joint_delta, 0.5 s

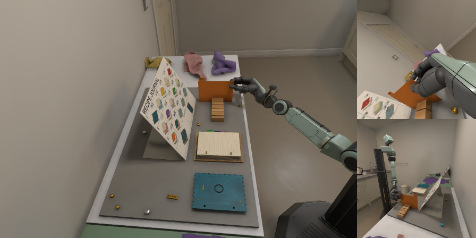R joints 90 11 88 32 -10 58, 145 -709 124, 67 -74 0, -74 -67 0, 10, tips 19 41 149, 31 71 150, 8 71 150, -13 48 80. Torso joints 617. Base. Camera 875 8 817, -36 -65 -67, -83 55 -8

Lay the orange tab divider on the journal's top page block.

R500501499500500500490t500509500i499490500m500491500r500500499 B500500500
